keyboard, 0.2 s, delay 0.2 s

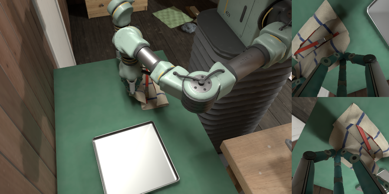R -84 666 776, 3 100 -4, 42 -5 -90, 10, tips 0 -22 143, 5 -6 146, -5 -7 146. L -51 671 621, 0 100 5, 9 5 -99, 7, tips 0 19 143, 5 6 147, -5 6 146. Base. Camera 753, 0 76 65, 100 0 0

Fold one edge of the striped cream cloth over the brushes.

R> a17 f14 s5 z23 L> a15 f14 s4 z23
